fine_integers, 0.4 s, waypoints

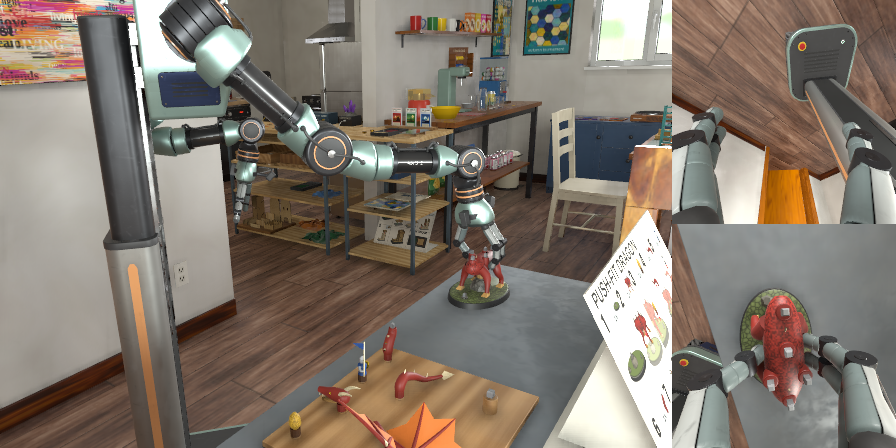R 655 -201 875, 21 -5 -98, 55 -82 16, 37, tips 0 -28 145, 12 26 147, -12 27 147. L 135 252 918, -23 -1 -97, -15 -99 5, 126, tips 0 75 145, 12 -74 147, -12 -74 147. Base. Camera 82 -1261 1323, 21 93 -29, 97 -22 -3
65467,-20117,87465,28801,8927,2783,3703,0,-2754,14503,1151,2603,14661,-1152,2715,14664,13464,25166,91829,30798,-2392,-3574,12610,0,7513,14545,1152,-7409,14653,-1151,-7409,14653,0,0,0

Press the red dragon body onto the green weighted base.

65467,-20117,87065,28763,9134,2757,2246,0,-71,13442,1152,563,13976,-1151,576,13978,13468,25140,91839,30810,-2390,-3573,12610,0,7516,14543,1152,-7410,14652,-1152,-7410,14652,-1,-6,4
